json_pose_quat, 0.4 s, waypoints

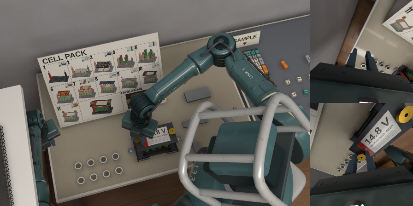R 383 24 906, -6 15 -99, -90 -44 -1, 25. L 568 273 917, 0 0 -100, -20 -98 0, 26. Base. Camera 11 309 2144, 32 -31 -90, -67 -74 2
{"right": {"position": [0.383, 0.024, 0.906], "rotation": [0.046, -0.845, 0.528, 0.066], "gripper": 0.025}, "left": {"position": [0.568, 0.273, 0.917], "rotation": [0.001, -0.995, 0.103, 0.002], "gripper": 0.026}, "base": [0.000, 0.000, 0.000]}

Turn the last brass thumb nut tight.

{"right": {"position": [0.383, 0.025, 0.905], "rotation": [0.041, -0.836, 0.545, 0.059], "gripper": 0.033}}
